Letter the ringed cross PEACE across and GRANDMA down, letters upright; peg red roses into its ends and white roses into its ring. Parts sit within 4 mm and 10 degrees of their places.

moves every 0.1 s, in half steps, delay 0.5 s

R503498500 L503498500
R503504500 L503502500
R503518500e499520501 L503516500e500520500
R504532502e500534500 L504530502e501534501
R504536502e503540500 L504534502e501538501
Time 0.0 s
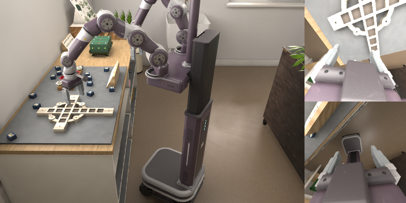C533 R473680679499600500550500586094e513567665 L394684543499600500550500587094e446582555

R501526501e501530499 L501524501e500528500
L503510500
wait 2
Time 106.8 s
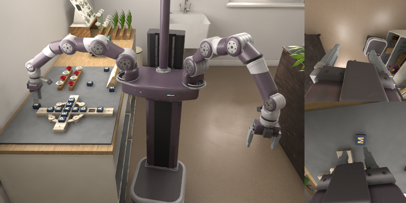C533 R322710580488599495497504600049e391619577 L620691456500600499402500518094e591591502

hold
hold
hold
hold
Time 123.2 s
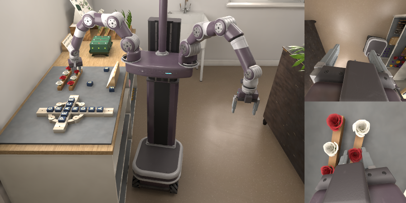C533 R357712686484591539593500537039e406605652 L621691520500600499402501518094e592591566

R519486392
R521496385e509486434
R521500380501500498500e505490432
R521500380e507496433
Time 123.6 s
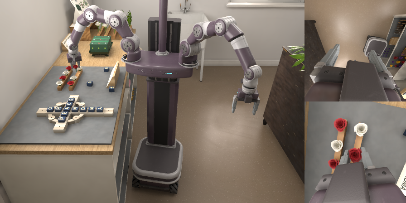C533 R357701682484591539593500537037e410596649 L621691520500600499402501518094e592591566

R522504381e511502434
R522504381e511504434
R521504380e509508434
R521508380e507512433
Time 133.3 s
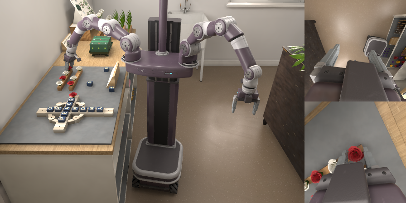C533 R336716705468594513539500592049e400616672 L621691520500600499402501518094e592591566

hold
hold
R503498499
hold
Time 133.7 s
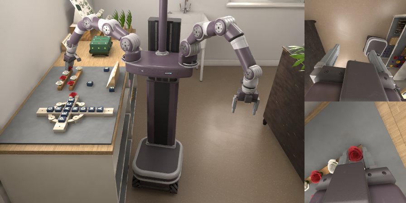C533 R336716705468594513539500592043e400616672 L621691520500600499402501518094e592591566

R502498501500500500497
R500498500500500500496
R500496500
R501482498
R502466501
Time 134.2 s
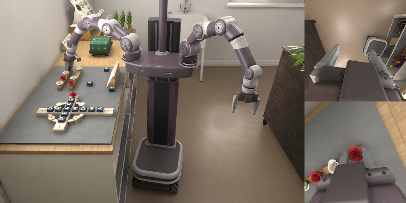C533 R336716705468594513539500592041e400616672 L621691520500600499402501518094e592591566

R502450501
R503444497
R503444478
R506450456
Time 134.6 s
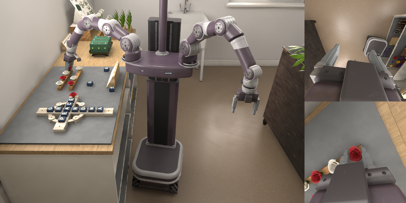C533 R336715705468594513539500592038e400616672 L621691520500600499402501518094e592591566

R513456422
R520464395
R530474377501500498500
R536480373
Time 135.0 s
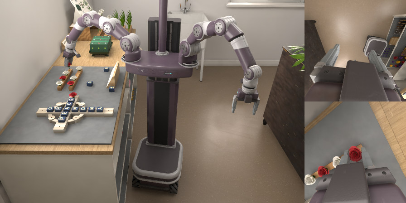C533 R337706705468594513539500592037e402609671 L621691520500600499402501518094e592591566

R540486372
R545490376
R551492376
R555494377
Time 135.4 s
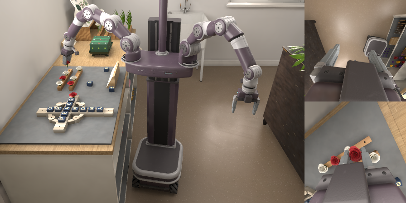C533 R339697690468594513539500592037e405597661 L621691520501600499402501518094e592591566

R561496379
R564498382
R572500385
R575500388
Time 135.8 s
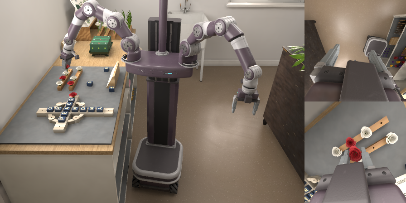C533 R347694663468594514539499592037e409587646 L621691520501600499402501518094e592591566

R577502393
R581502396
R584504399e545496452
R587504402e543494451
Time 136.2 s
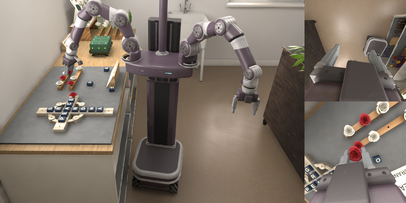C533 R358692637468594514539500592037e418583632 L621691520501600499402501518094e592591566

R592504406
R595506409499500497500
R598508414
R601510417
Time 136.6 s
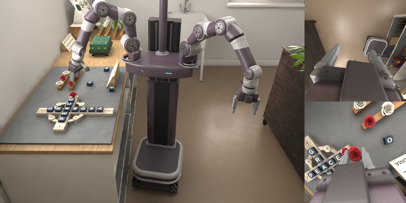C533 R374692613468594514539500592037e430582621 L621691520500600499402501518094e592591566

R602512420
R605518425501500498500
R602524433
R595532443
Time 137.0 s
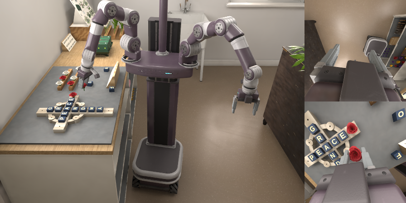C533 R393693592468594514539500592037e440582611 L621691520500600499402501518094e592591566

R572540461
R545544477
R520532490
R505518497
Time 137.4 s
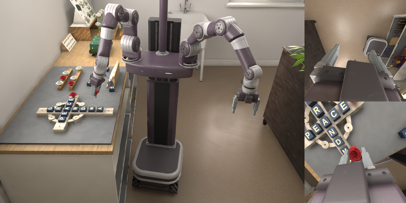C533 R415695575468594514540500592037e451584601 L621691520500600499402501518094e592591566

hold
hold
hold
hold
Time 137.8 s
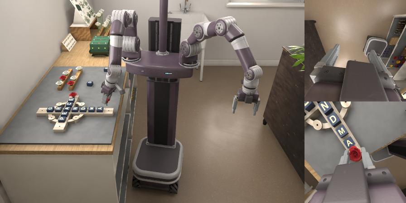C533 R431703565468594515540499592037e457590592 L621691520500600500402500518094e592591566

hold
R497500503
R496500505
hold
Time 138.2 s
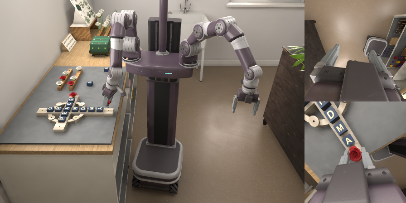C533 R432706564469594514540499592037e457592591 L621691520500600499402500518094e592591566

hold
hold
R503508499497498501500
R506516496496498501500
hold
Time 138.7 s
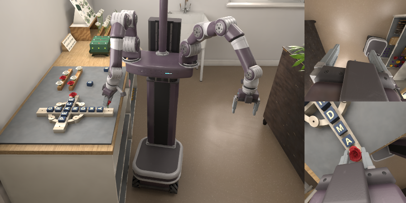C533 R432706565469594514539499592037e457592591 L621691520500600500402500518094e592591566

R499502502
hold
hold
hold
R499500502
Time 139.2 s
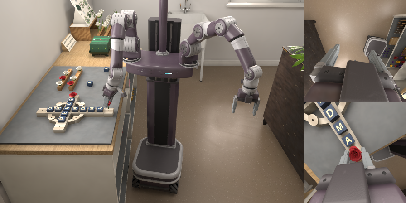C533 R432708564468594512539501592037e458593591 L621691520500600499402500518094e592591566

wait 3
R499504502
R500510500
R498510499
R496508501
R497508503
R499508504
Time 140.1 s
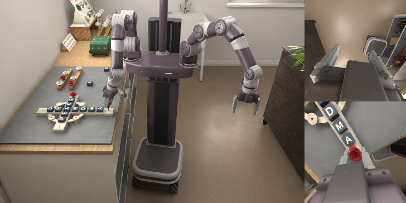C533 R433708564468594512539501592037e458594590 L621691520500600500402500518094e592591566

hold
hold
hold
R499508502
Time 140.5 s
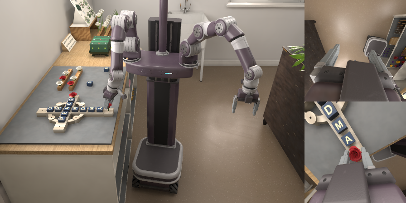C533 R432710564468594512539501592037e457595589 L621691520500600500402500518094e592591566

R499518502
R499520502
R499516502500502500518
R499508502
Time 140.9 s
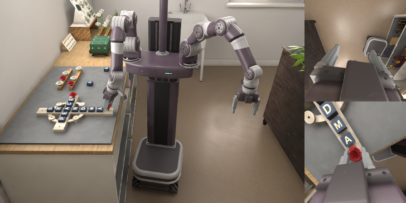C533 R432711564468594512539501592037e457596589 L621691520500600500402500518094e592591566

R497502501
hold
R499496502
R499474502
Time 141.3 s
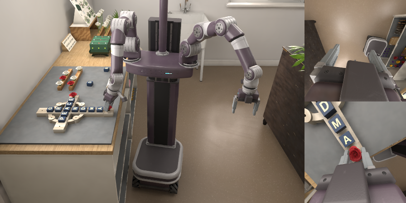C533 R433715564468594512539501592043e457599588 L621691520500600500402500518094e592591566

R497448501
R487432502500498500500
R472430501500494500500
R446450503501490498500
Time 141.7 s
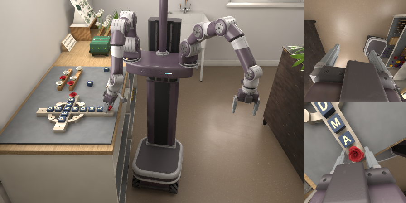C533 R432716564468594513539501592055e457600587 L621691520500600499402500518094e592591566

R420472505501486498500
R397490512501482498500
R383496522501480498500
R377500535500480500500
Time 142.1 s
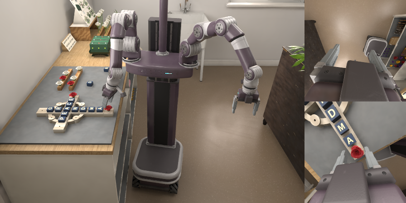C533 R431705564468594512538502592055e457593591 L621691520500600500402500518094e592591566

R378500544498480499500
R381498553498478499500
R385498561499478502500
R393498570501480503500
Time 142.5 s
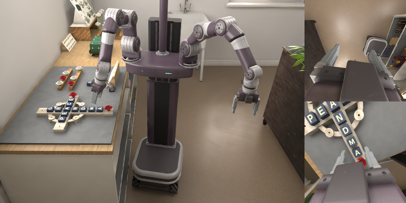C533 R413699565469595508527501596055e450588596 L621691520500600500402500518094e592591566

R397498577499482502500
R403500584499482502500
R407500591499482502500
R413498598501482503500
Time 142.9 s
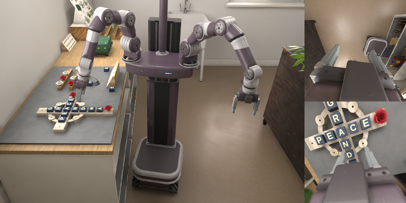C533 R387699575469595503512501599055e435588601 L621691520500600500402500518094e592591566

R419498604501482503500
R426500610501482503500
R433500615501482503500
R442502620499484502500
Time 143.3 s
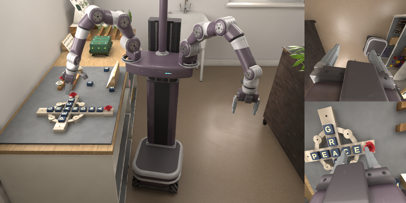C533 R366699592469595498498501600055e421588610 L621691520500600500402500518094e592591566

R449502622499484502500
R457504625501484503500
R466506623501484504500
R473510620501486504500
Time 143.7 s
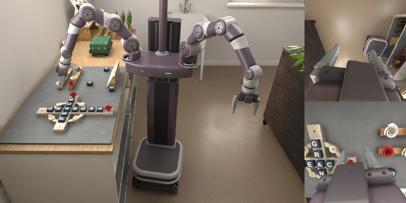C533 R350700613469595494485501599055e409588622 L621691520500600500402500518094e592591566

R480510611501488503500
R488512593501490503500
R495516568499492502500
R499516535500496500500
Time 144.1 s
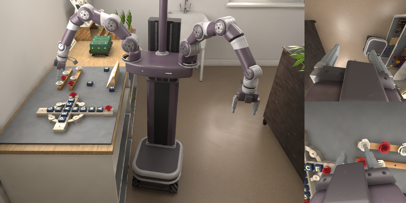C533 R340700639469594490473501596055e403593639 L621691520500600499402500518094e592591566

R500510513
hold
R501500498
hold
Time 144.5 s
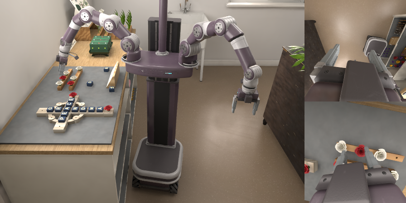C533 R336703661468594487464500593055e402599653 L621691520500600499402500518094e592591566

hold
hold
hold
R502498501
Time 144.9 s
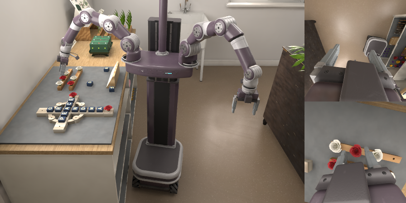C533 R336705664468594487463500593055e401602656 L621691520500600499402501518094e592591566

R504498499
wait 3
R501516503
R501536504
R501548503500498500500
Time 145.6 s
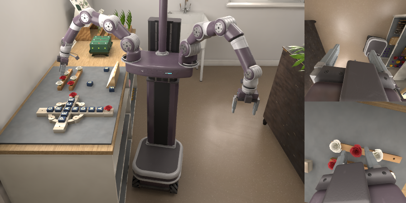C533 R336705663468594487463500593055e401602656 L621691520500600499402501518094e592591566

R502548501500498500497
R502532501
R500510500502500501496
R502500501
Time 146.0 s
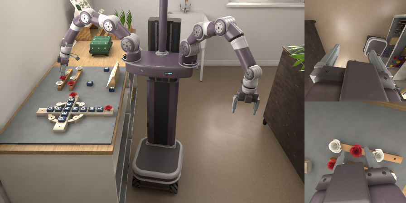C533 R336707663468594487463500593055e401603656 L621691520500600499402500518094e592591566

hold
R502498501499500502497
hold
R502498501500500500497
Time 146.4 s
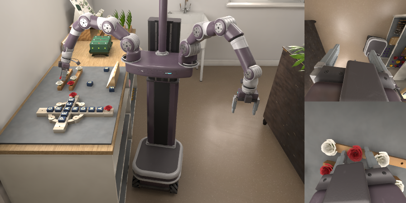C533 R336716664469594487462500593055e398610657 L620691520500600499402501518094e592591566

hold
R500498500500500500497
hold
R502500501500500500497
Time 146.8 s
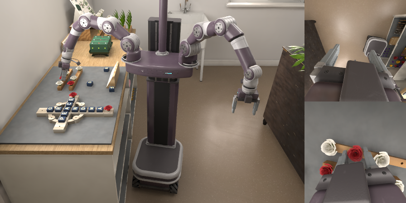C533 R336716664468594487462500593048e398610657 L621691520500600499402501518094e592591566

hold
hold
hold
hold
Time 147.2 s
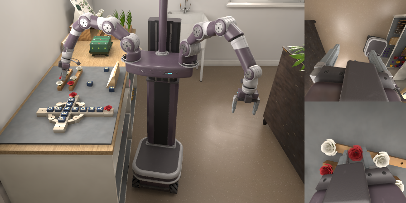C533 R336715664468594487462500593043e398610657 L621691520500600499402501518094e592591566

R502482501500500500497
R500464500500500500496
R500450500
R501444498
R501442485
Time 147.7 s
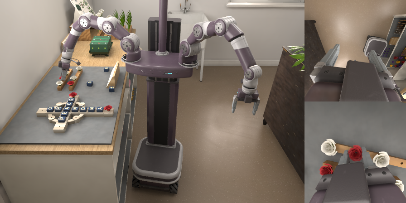C533 R336715664468594487462500593040e398610657 L621691520500600499402501518094e592591566

R499448464
R497462432
R496474404
R496486385
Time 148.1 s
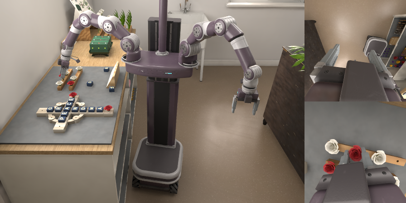C533 R336709664468594487462500593037e400605656 L620691520500600499402501518094e592591566

R496496377
R495498374
R495498376
R496498377
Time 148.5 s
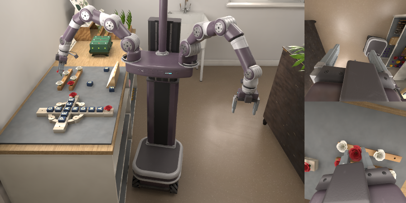C533 R336699656468594487462499593037e403597651 L621691520500600499402501518094e592591566

R496500377
R495500374
R495502374
R495504376
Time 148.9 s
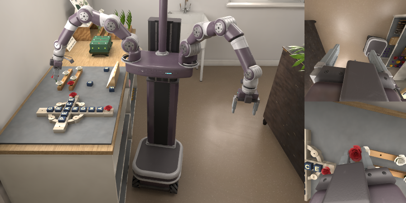C533 R334697630468594488462499593037e402595636 L621691520500600499402501518094e592591566

R496508379
R496512383
R495516393
R497522421
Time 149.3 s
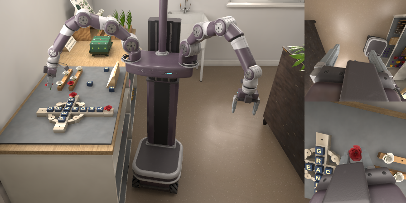C533 R333698603468594488462499593037e402597621 L621691520500600499402501518094e592591566

R498528449
R499522477
R500512494
hold
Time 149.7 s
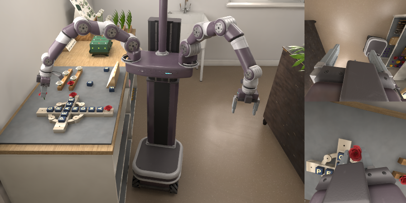C533 R332700576468594488462499593037e401604606 L621691520500600499402501518094e592591566

hold
R501500503
hold
hold
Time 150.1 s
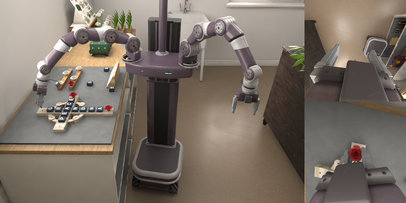C533 R332705563468594488462500593037e401613599 L621691520500600500402501518094e592591566

hold
R501496504
hold
hold
